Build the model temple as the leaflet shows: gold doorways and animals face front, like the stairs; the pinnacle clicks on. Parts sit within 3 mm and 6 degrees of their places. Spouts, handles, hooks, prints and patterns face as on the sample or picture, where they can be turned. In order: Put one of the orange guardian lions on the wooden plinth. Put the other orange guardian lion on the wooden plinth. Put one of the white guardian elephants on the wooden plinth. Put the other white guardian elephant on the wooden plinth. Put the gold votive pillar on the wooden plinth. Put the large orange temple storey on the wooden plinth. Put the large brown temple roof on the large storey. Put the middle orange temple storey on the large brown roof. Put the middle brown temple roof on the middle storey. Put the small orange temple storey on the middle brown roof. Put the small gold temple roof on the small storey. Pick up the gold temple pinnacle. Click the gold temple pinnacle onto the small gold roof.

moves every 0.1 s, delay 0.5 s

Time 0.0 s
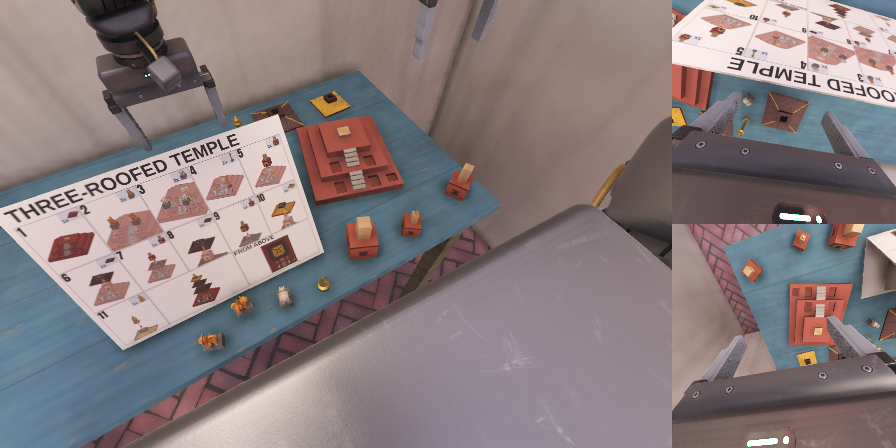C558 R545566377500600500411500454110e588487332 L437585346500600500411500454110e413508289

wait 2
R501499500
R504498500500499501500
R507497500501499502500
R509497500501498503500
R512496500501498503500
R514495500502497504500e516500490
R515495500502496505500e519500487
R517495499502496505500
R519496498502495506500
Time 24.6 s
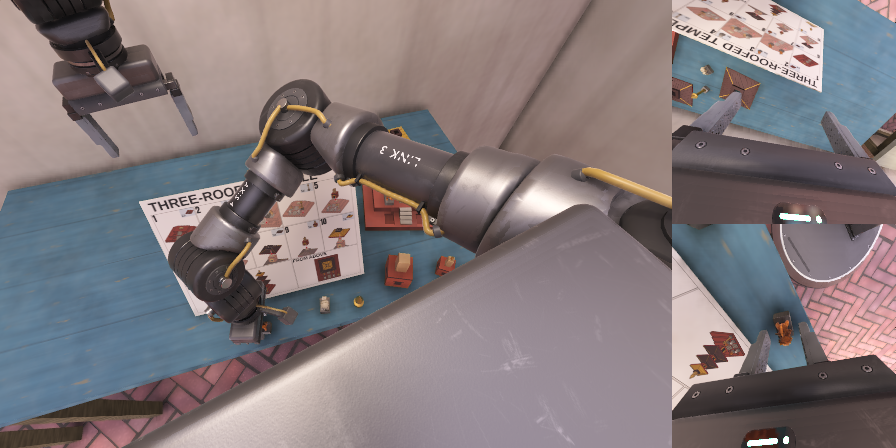C558 R458674290500600499502499400040e490576332 L426585341500600500409500459110e404504284

R502493501
R505486503500499500500
R519479509500495500490
R535474516499490500500
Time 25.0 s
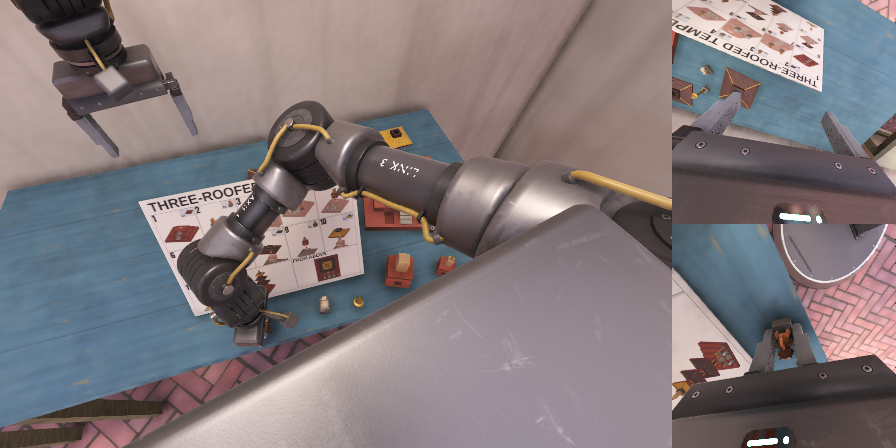C558 R457677290500600500502500400023e490578332 L426585341500600500409500459110e404504284

R548473523499485500500e534475535
R555474528500482500500e540472536
R558474532500479500500e548471536
R557474533500478499500e553472533
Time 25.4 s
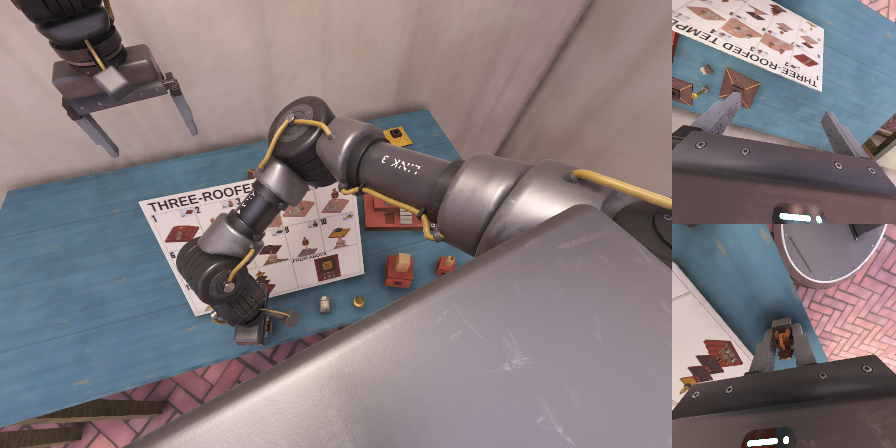C558 R459673291500600500503500400023e492574335 L426585341500600500409500459110e404504284

R555476534500477499500e559472530
R554477537500475499500
R553479539500474500500
R554482541500473500500
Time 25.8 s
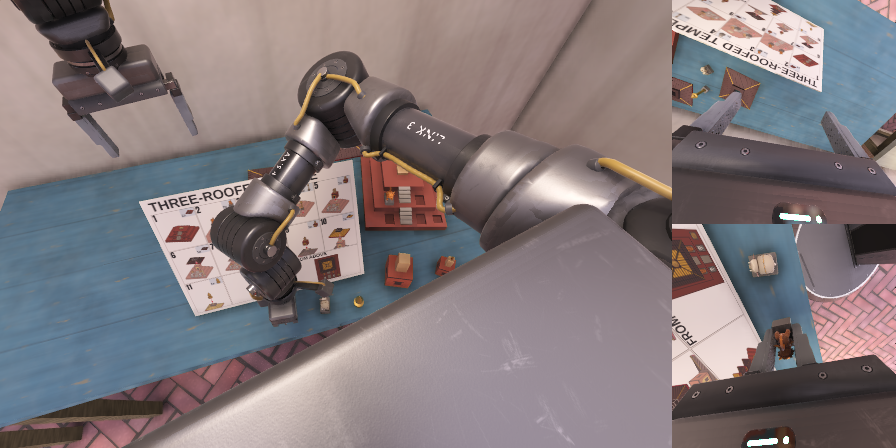C558 R479662301499600500525500403023e509563350 L426585341500600500409500459110e404504284

R553486543500473500500
R552489545501472499500
R550496547501472499500e580490490
R549502548501473500500e573494484
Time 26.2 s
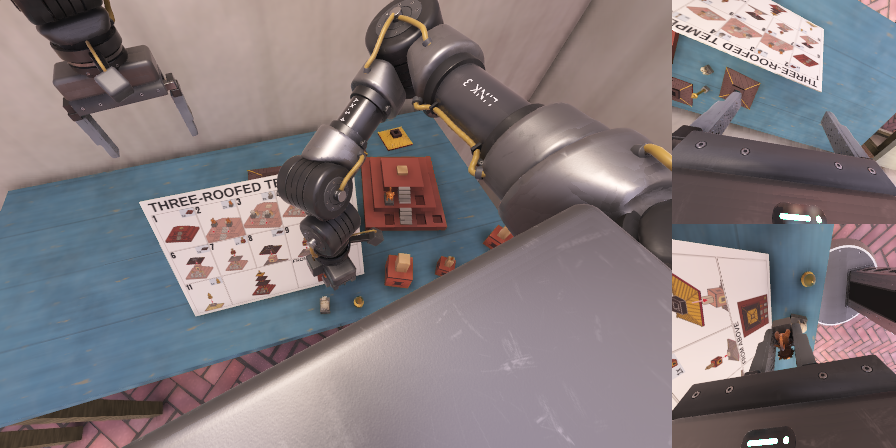C558 R502652316500600500557500418023e537552361 L426585341500600500409500459110e404504284

R546508549500475500500
R545513551500476500500e555510480
R543518552501477500500e544514482
R541520551501480500500
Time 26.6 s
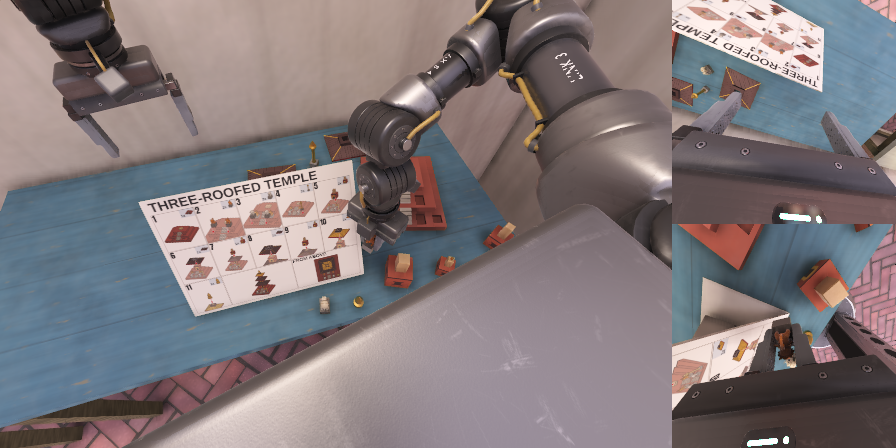C558 R524646334500600500584500446023e573547361 L426585341500600500409500459110e403504284

R534520546501484500500
R526518539501487500500
R517514527501492500500
R509510516e501511499
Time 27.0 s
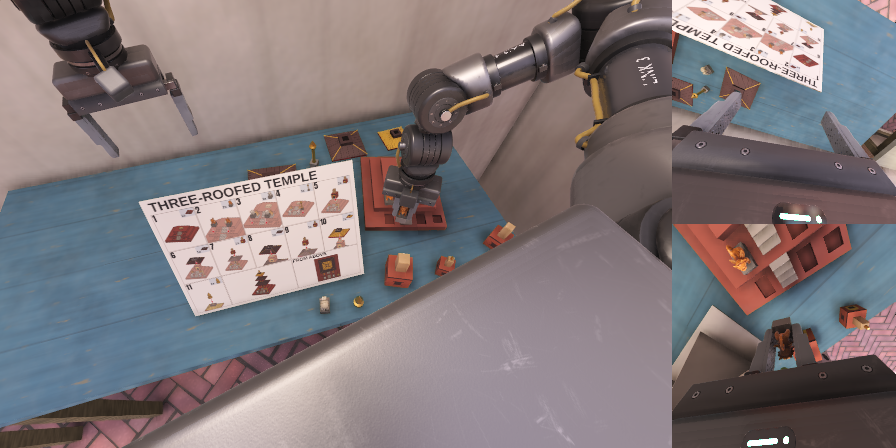C558 R543650355500600499598500478023e597549353 L426585341500600500409500459110e404504284

R504505507
hold
hold
hold
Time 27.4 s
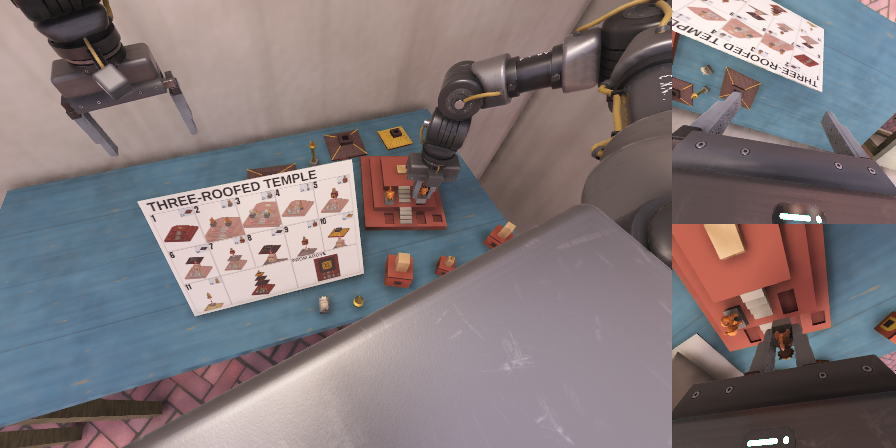C558 R556658373500600499600500499023e600552351 L426584341500600500409500459110e404504284

hold
R499500500
R499500500
R499500499
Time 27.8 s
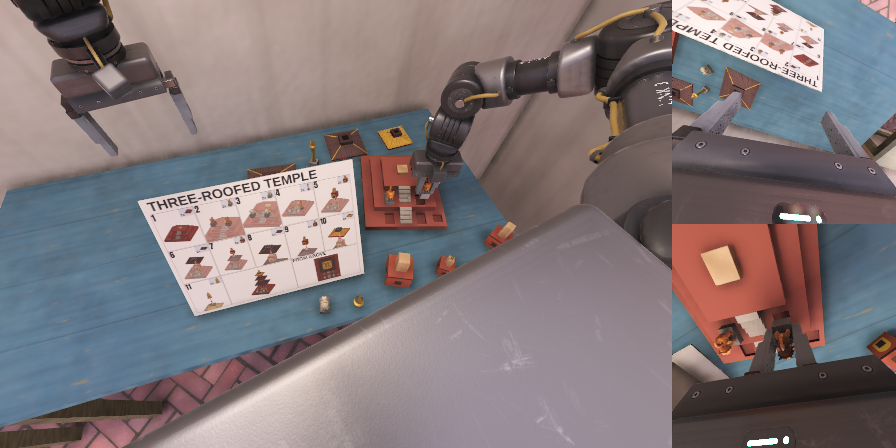C558 R558660376500600500600500501023e601554351 L426584341500600500409500459110e404504284

R499500499
hold
hold
hold
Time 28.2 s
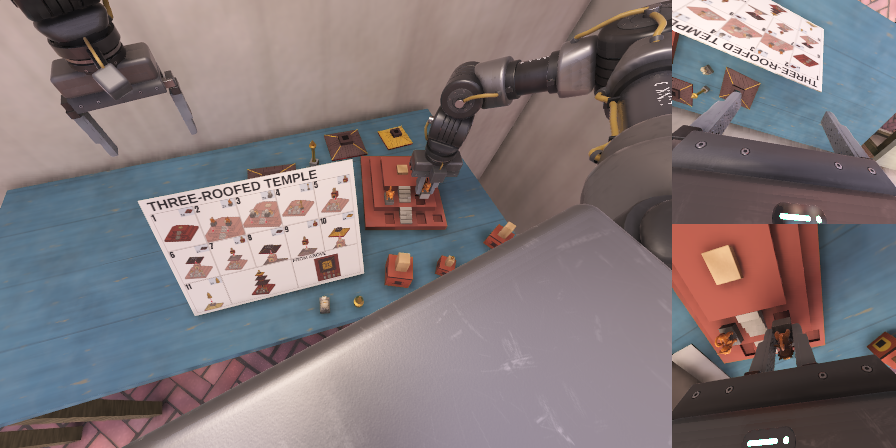C558 R558660376500600500600500501023e601554351 L426584341500600500409500459110e404504284

R500503500
R500506500500500499500
R500508500
R500508500
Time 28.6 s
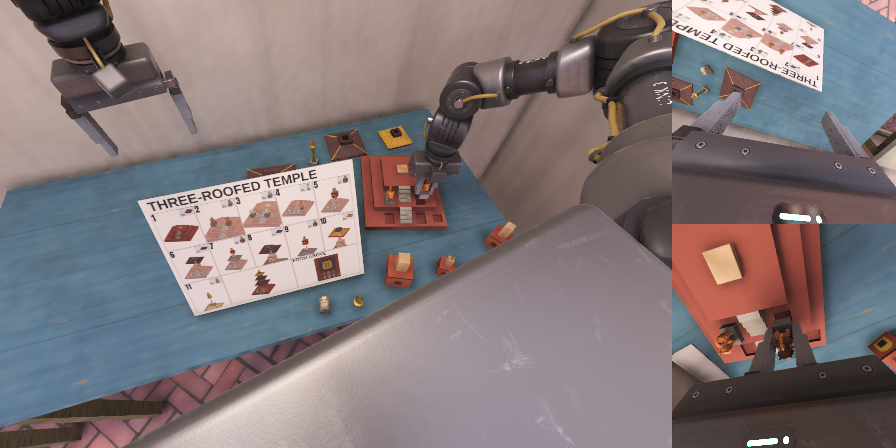C558 R558660376500600500600500501023e601554351 L426584341500600500409500459110e404504284

R500508500
R500509499
R500509499
R500508500
R499507500
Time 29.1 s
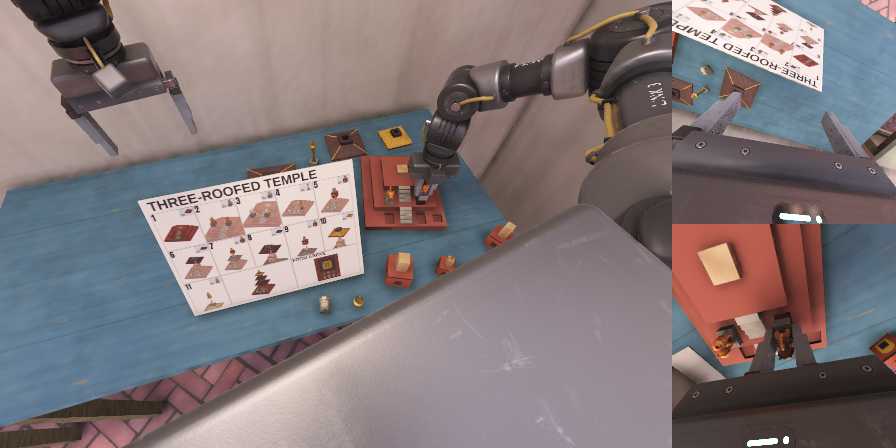C558 R558662376501600500600499501023e599556351 L426584341500600500409500459110e404504284

R500506499
R500504500
R500501500
hold
